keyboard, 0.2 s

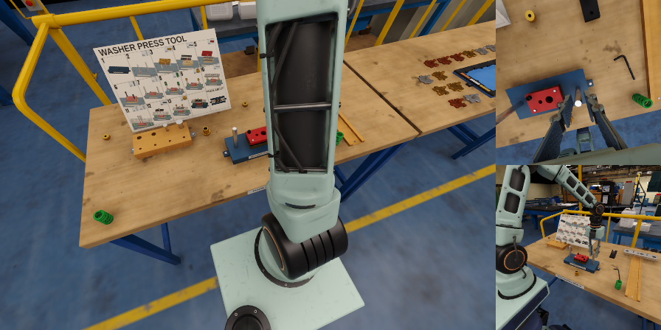R 135 504 521, 1 100 0, 94 -1 34, 28. Base. Camera 625, 0 85 53, 100 0 0

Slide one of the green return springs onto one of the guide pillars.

-
